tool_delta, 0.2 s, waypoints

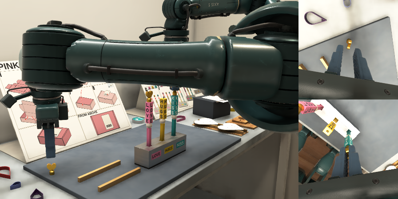R 71 162 895, 0 100 0, -26 0 97, 5. L -235 294 741, 0 100 1, -27 -1 96, 21. Base. Camera 370, 0 22 98, 100 -1 0

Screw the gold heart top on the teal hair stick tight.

R499500501500499554495 L500500500 B500500500
